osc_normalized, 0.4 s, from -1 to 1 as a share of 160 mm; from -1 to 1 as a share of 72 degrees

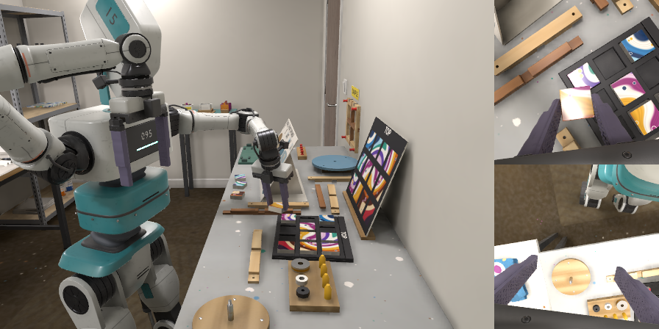R 306 -212 368, 0 0 -100, 0 100 0, 128. L 442 292 91, 3 29 -96, 99 -15 -1, 50. Base. Camera 832 -865 633, -38 87 -31, 92 39 -4

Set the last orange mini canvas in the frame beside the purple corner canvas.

[0.000, 0.000, 0.000, 0.000, 0.000, 0.000, -1.00, 0.226, -0.130, -0.227, 0.092, 0.005, 0.262, 0.31, 0.000, 0.000, 0.000]
